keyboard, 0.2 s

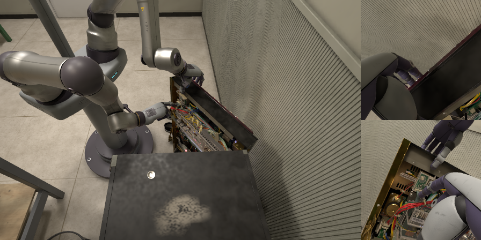R -61 732 557, 40 82 40, 79 -53 30, 88, tips 27 -35 124, 28 111 138, 6 27 83, -11 24 77. L 51 627 628, -7 99 12, -80 1 -60, 76, tips 17 -9 136, 27 -104 138, 5 -99 138, -16 -100 134. Camera 1420, 1 82 58, 100 -1 0

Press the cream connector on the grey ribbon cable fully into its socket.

R> d5 f1 w4 L> x15
